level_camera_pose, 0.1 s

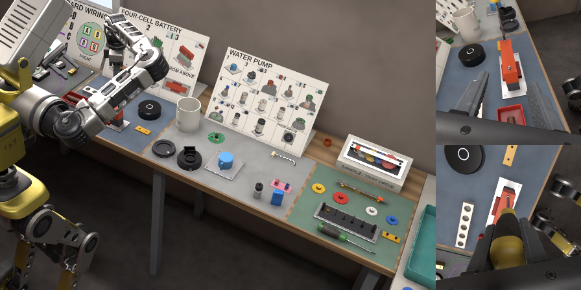R -240 1140 1603, 0 100 0, 7 0 -100, 29. L -432 1215 1702, 79 42 -44, -59 37 -72, 50. Base. Camera 1381, 7 67 74, 99 -11 0
R440785651500600500507500400029 L392804676579542456441537428050 B500500500

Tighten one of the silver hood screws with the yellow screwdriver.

R440786651500600500484500401000
